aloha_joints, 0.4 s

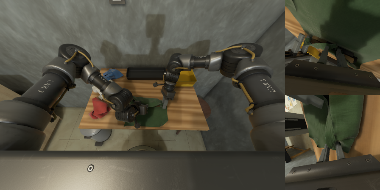R joints 88 20 -112 88 -70 29 66, 434 -141 30, -49 15 -86, 87 7 -49, 20. L joints 87 5 -126 126 -39 -67 -1, 429 -14 37, 58 -44 -69, 29 90 -33, 26. Torso joints 716. Base. Head 0 55. Camera 122 0 601, 57 0 -82, 0 -100 0
[1.517, 0.088, -2.199, 2.192, -0.676, -1.173, -0.025, 0.24, 1.532, 0.341, -1.950, 1.542, -1.222, 0.511, 1.158, 0.18, 0.716, 0.000, 0.000, 0.000, 0.001, 0.961]

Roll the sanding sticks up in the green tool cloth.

[1.526, 0.078, -2.192, 2.210, -0.734, -1.179, 0.040, 0.24, 1.538, 0.345, -1.949, 1.544, -1.226, 0.516, 1.155, 0.18, 0.717, 0.000, 0.000, 0.000, 0.001, 0.961]
